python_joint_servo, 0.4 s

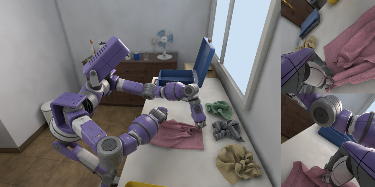R joints 119 40 -89 106 109 -38 -31, 488 45 41, 3 31 -95, 9 95 31, 1, tips 15 35 124, 21 51 126, 9 53 126, -13 49 123. L joints 108 3 -35 46 53 -82 -53, 707 22 33, 17 16 -97, -28 95 11, 0, tips 16 -44 125, 23 -56 127, 4 -43 123, -12 -47 122. Torso joints 283. Base. Camera 589 -750 690, -23 84 -49, 97 22 -7
right.servo_j([2.076, 0.691, -1.545, 1.855, 1.911, -0.659, -0.535])
right.gripper.move(0.001)
right.move_thumb(0.015, 0.035, 0.124)
right.move_index(0.021, 0.051, 0.126)
right.move_middle(0.009, 0.053, 0.126)
right.move_ring(-0.013, 0.049, 0.123)
left.servo_j([1.886, 0.048, -0.617, 0.797, 0.932, -1.425, -0.919])
left.gripper.move(0.000)
left.move_thumb(0.016, -0.044, 0.125)
left.move_index(0.023, -0.056, 0.127)
left.move_middle(0.004, -0.043, 0.123)
left.move_ring(-0.012, -0.047, 0.122)
torso.move(0.283)
base.move(0.000, 0.000, 0.000)

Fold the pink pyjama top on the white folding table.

right.servo_j([2.149, 0.691, -1.632, 1.857, 1.980, -0.606, -0.569])
right.gripper.move(0.000)
right.move_thumb(0.020, 0.072, 0.106)
right.move_index(0.018, 0.028, 0.114)
right.move_middle(0.005, 0.040, 0.119)
right.move_ring(-0.013, 0.047, 0.122)
left.servo_j([1.888, 0.048, -0.616, 0.797, 0.932, -1.426, -0.920])
left.move_thumb(0.020, -0.081, 0.104)
left.move_index(0.019, -0.030, 0.115)
left.move_middle(0.005, -0.037, 0.119)
left.move_ring(-0.012, -0.048, 0.122)
torso.move(0.282)
